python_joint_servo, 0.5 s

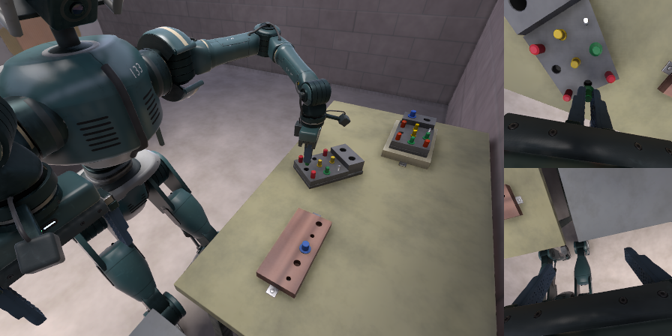R joints 125 63 -101 125 -66 97 -118, 339 -242 275, 0 0 -100, 0 -100 0, 110. L joints 93 73 -104 111 -94 79 -129, 403 354 80, -1 1 -100, 21 -98 -1, 10. Torso joints 353. Base. Camera 625 -264 582, -44 63 -64, 84 54 -5
right.servo_j([2.177, 1.092, -1.764, 2.173, -1.146, 1.701, -2.059])
right.gripper.move(0.110)
left.servo_j([1.615, 1.266, -1.818, 1.931, -1.633, 1.385, -2.258])
left.gripper.move(0.010)
torso.move(0.353)
base.move(0.000, 0.000, 0.000)

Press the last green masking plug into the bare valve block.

left.servo_j([1.556, 1.254, -1.840, 1.915, -1.678, 1.313, -2.250])
left.gripper.move(0.000)
